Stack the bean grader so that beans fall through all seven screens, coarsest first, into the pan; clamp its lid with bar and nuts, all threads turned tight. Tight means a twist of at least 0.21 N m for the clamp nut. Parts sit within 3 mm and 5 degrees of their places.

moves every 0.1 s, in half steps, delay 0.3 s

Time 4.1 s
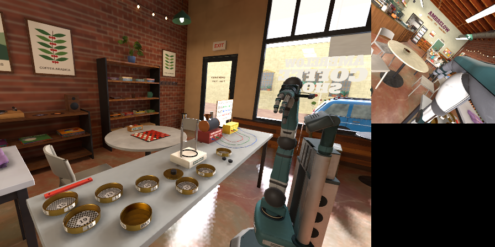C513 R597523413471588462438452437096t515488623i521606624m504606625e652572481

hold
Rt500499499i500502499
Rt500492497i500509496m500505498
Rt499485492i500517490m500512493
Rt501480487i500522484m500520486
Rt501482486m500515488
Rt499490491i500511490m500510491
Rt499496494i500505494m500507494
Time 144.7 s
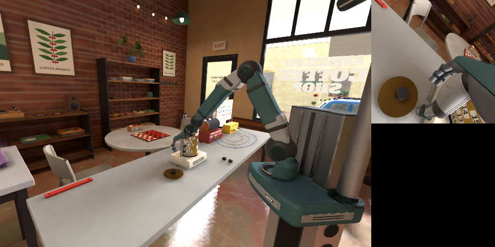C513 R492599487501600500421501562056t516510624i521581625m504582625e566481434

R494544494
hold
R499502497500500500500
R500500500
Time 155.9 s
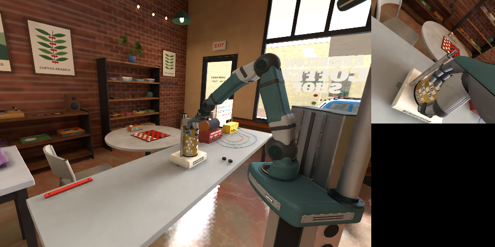C513 R509579505500600500434500575049t515515624i521579626m504579625e578476431

R406576505501490503500
R407578503501490503500
R410574503502490501500
R422564503502490501500
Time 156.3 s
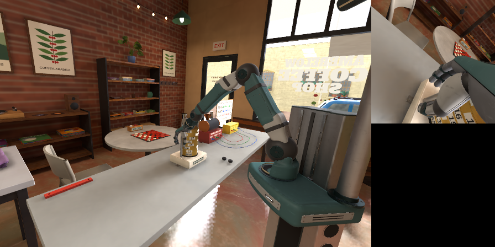C513 R492593506501600500428501570049t515515624i521579626m504579625e566483440

R437550500502492501500
R463528499
R485510498
hold
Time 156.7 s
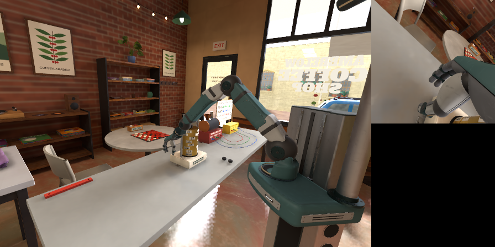C513 R476607507501600500423501564049t515515624i521579626m504579625e552496447

R500500500
hold
B506500504
B516500511
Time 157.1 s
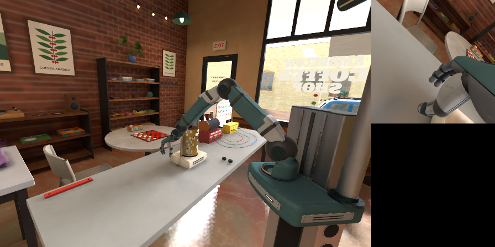C513 R472609507500600500423500563049t515515624i521579626m504579625e549499449

B528500519
B538501527
R498500499 B548502535
B555502540
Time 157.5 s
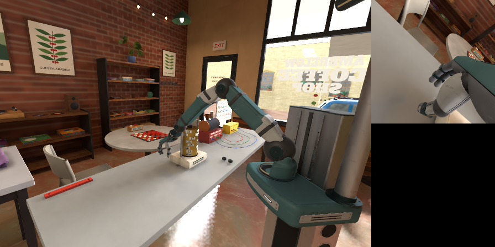C513 R467609504500600500422500562049t515515624i521579626m504579625e546499448

B562502542
B567503545
R498500499500500500500 B570503549
B570503548
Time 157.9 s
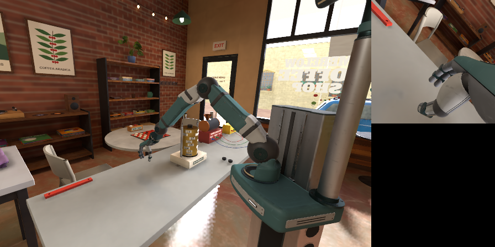C513 R433609482500600500415500552049t515515624i521579626m504579625e517499434

B568503547
B565503545
R501500498 B559503540
B552502534
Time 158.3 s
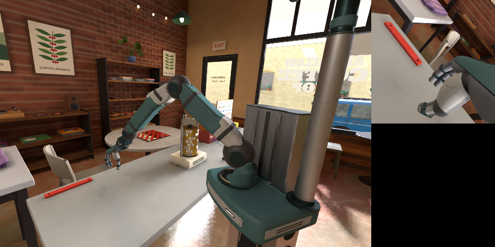C513 R396609450500600500408500540049t515515624i521579626m504579625e486499415

B543501528
R503498502 B533501521
B521501515
R502498504 B509501507
